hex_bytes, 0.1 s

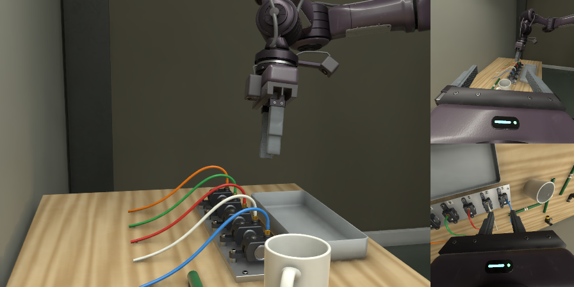R 87 158 788, -8 94 -33, 13 -32 -94, 36. L 237 15 410, -60 7 80, 79 16 58, 110. Base. Camera 333, 0 19 98, 100 -1 0

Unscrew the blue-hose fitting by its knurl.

7F187D88589A8408A4ABC7FF7FE7FC800800800000800800800
